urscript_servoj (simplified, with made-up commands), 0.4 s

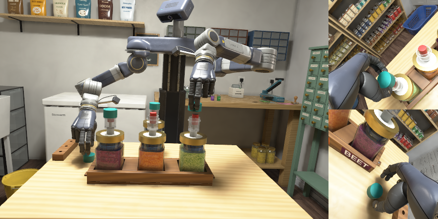R joints 86 61 -92 104 49 -59 20, 473 -357 873, 0 0 -100, 100 0 0, 62, tips 15 8 124, 24 85 125, 6 85 125, -10 40 66, -22 39 59. L joints 19 97 -81 81 68 -74 49, 583 9 1069, 1 -1 -100, -97 26 -1, 35, tips 15 -19 124, 24 -69 125, 6 -69 125, -10 -43 56, -22 -42 51. Torso joints 572. Base. Camera 1277 -132 1187, -98 6 -19, 5 100 5
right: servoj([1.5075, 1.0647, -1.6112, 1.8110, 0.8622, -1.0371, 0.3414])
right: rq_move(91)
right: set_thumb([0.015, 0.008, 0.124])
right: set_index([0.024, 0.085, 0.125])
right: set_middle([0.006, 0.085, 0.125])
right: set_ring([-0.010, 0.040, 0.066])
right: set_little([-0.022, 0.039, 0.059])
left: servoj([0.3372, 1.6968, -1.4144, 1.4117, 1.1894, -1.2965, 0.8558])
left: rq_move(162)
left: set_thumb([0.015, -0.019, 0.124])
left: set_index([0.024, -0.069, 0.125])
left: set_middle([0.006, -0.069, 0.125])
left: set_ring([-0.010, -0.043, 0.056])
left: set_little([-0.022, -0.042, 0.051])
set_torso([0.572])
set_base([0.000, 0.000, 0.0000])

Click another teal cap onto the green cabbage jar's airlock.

right: set_thumb([0.015, 0.009, 0.124])
right: set_index([0.023, 0.086, 0.125])
right: set_ring([-0.010, 0.040, 0.065])
right: set_little([-0.021, 0.039, 0.059])
left: servoj([0.3478, 1.6547, -1.4389, 1.4323, 1.1490, -1.2697, 0.8723])
left: rq_move(205)
left: set_thumb([0.020, -0.068, 0.103])
left: set_index([0.020, -0.043, 0.116])
left: set_middle([0.005, -0.043, 0.113])
left: set_ring([-0.011, -0.043, 0.056])
left: set_little([-0.021, -0.041, 0.051])
